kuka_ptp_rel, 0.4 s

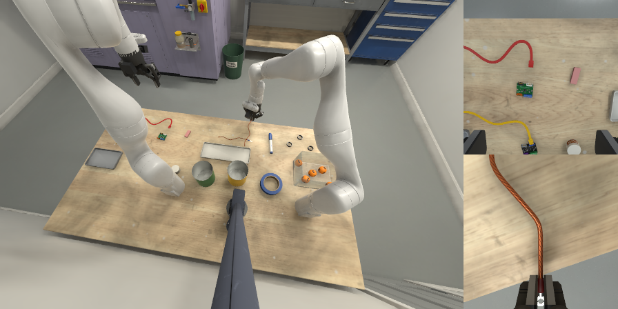R joints 35 51 4 77 -4 52 129, 543 -20 849, 0 0 -100, 36 93 0, 5. L joints 28 14 62 92 -12 81 -145, 415 461 1137, 0 0 -100, 0 -100 0, 85. Camera -98 9 1605, 44 7 -90, 15 -99 0

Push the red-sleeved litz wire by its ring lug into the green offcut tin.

R: PTP_REL {A1 -0.47, A2 -9.64, A3 -1.42, A4 2.19, A5 -0.34, A6 3.17, A7 4.93}
R: GRIP(0.0)
